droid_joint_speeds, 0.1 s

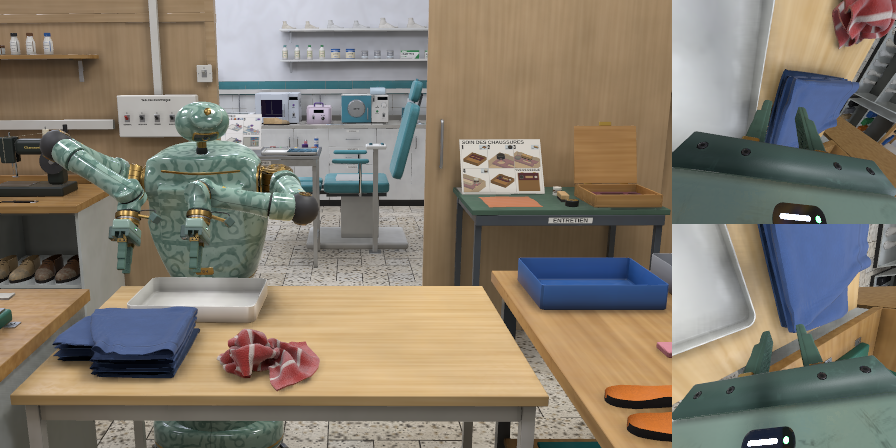R joints 137 29 -127 117 -121 66 -18, 547 -128 959, 50 2 -87, 86 1 50, 34. L joints 96 25 -78 112 98 -120 33, 540 65 961, 50 -1 -87, 87 2 50, 34. Torso joints 240. Base. Camera 2307 508 1490, -97 -3 -23, -3 100 -1

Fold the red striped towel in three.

[-0.01, 0.02, -0.01, -0.01, 0.00, -0.01, -0.01, 0.69, 0.00, -0.02, 0.00, -0.03, 0.00, 0.00, 0.00, 0.69, 0.000, -0.005, 0.166, 0.00]
